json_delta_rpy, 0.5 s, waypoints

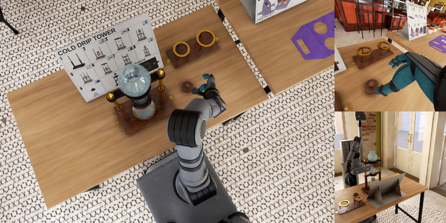R 407 -241 152, 48 26 -84, 42 -90 -4, 68, tips 13 -1 104, 18 80 105, 3 79 105. Base. Camera 136 74 1210, 21 -12 -97, -48 -88 0

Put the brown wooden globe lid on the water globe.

{"arm": {"position": {"x": 15.4, "y": 4.0, "z": -62.6}, "rotation": {"roll": -1.1, "pitch": -2.9, "yaw": 3.9}, "index": {"index_x": 0.8, "index_y": -0.5, "index_z": -0.2}, "middle": {"middle_x": 0.0, "middle_y": 0.2, "middle_z": 0.0}}}
